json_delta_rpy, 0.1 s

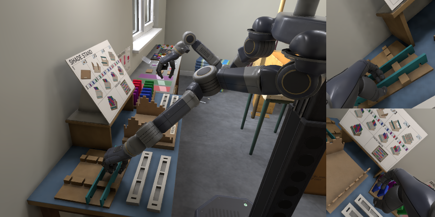R 502 -331 242, 0 0 -100, 98 21 0, 30, tips 15 24 124, 24 69 125, 6 69 125, -10 40 66, -21 39 60. L 620 218 43, 8 0 -100, -100 3 -8, 17, tips 15 -31 125, 24 -64 125, 6 -63 125, -10 -40 66, -21 -39 60. Base. Camera 391 799 644, 9 -88 -47, -99 -13 5

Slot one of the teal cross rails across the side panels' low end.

{"left": {"grip": 0.10, "thumb": {"thumb_x": 0.0, "thumb_y": -1.4, "thumb_z": 0.0}, "index": {"index_x": 0.0, "index_y": 2.4, "index_z": 0.0}, "middle": {"middle_x": 0.0, "middle_y": 1.8, "middle_z": 0.0}}}
